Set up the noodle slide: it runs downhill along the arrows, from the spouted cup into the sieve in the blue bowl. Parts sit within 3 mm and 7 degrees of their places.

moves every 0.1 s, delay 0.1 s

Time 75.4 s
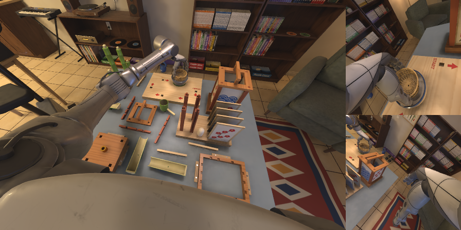C555 R635546315500600500503500600104t509490633i525612635m506613635r489613631e661540218 L518622425506600495422502437088t510501634i525398636m507396635r489400631e443584343 E512555

L500507498t499489501r500503501
L500507498t498489501
L499507499t498489501
L499504499500500499500t499489501r500502500
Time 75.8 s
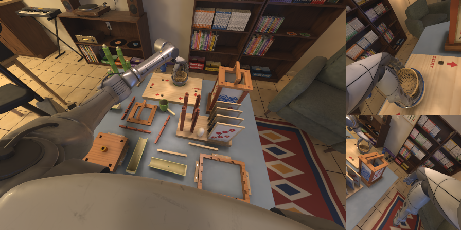C555 R635545315500600500503500600104t509490633i525612635m506613635r489613631e661540218 L518626425506600494422501437088t510501634i525398636m507396635r489400632e444585342 E512555

L498501499t499489501r500501500
Lt499488501
Lt498489501
Lt499491501i499504501
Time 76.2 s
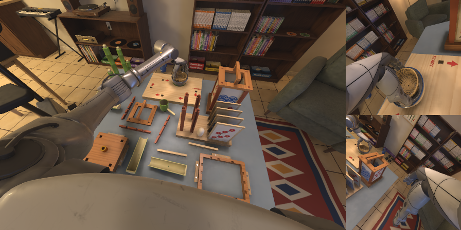C555 R634545315500600500503500600104t509490633i525612635m506613635r489613631e661540218 L518627425507600494422502437088t510501634i525398636m507396635r489400632e444586342 E512555

Lt499497500i500502500m500501500r500501500
Lt500501500i500499500m500499500r500499500
hold
Li500499500m500499500
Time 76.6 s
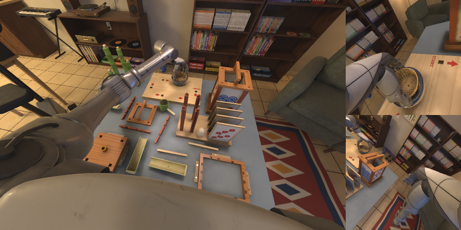C555 R635545315500600500503500600104t509490633i525612635m506613635r489613631e661540218 L518627425507600494422502437090t510502633i525397636m507396635r489400632e444586342 E512555

Lt500501500i500499500m500498500r500498500
Lt500502500i500497500m500496500r500497500
L499500499t499506500m500492501r500492500
Lt499510498i500491498m500488499r500489499
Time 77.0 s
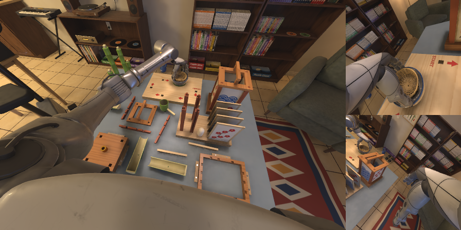C555 R635545315500600500503500600104t509490633i525612635m506613635r489613631e661540218 L518627425507600494422502437092t510503634i525396636m507394635r489398632e444586342 E512555

Lt499510497m500492499r500489499
Lm500498499
Lt500501500
L499498499t500498501
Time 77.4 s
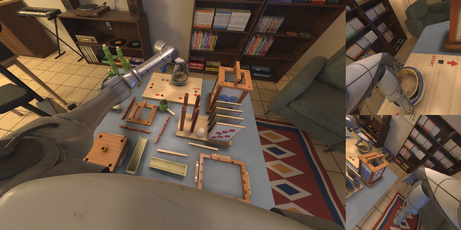C555 R635545315500600500503500600104t509490633i525612635m506613635r489613631e661540217 L518628425507600494422501437104t508513632i525387634m507383634r488386631e444586342 E512555

L499493499
L499487499
L499482499
L499481499
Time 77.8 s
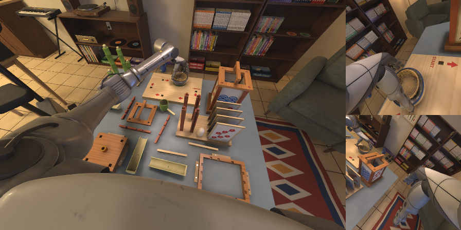C555 R634545315500600500503500600104t509490633i525612635m506613635r489613631e661540217 L518625425507600494422501437104t508513632i525386634m507385634r488385631e444585342 E512555

L499487499
hold
hold
hold
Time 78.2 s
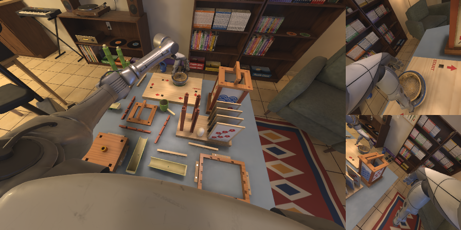C555 R635545315500600500503500600104t509490633i525612635m506613635r489613631e661540218 L518620425507600494422502437104t508512632i525386634m507385634r488385631e443582343 E512555

hold
hold
L498499498
hold
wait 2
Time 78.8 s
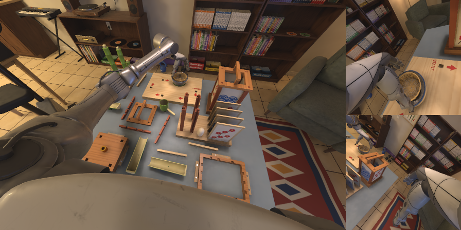C555 R634545315500600500503500600104t509490633i525612635m506613635r489613631e661540218 L518620425507600494422501437104t508512632i525386634m507385634r488385631e443583343 E512555

L498507500
L498515500501500501500
L498516500
L499512499
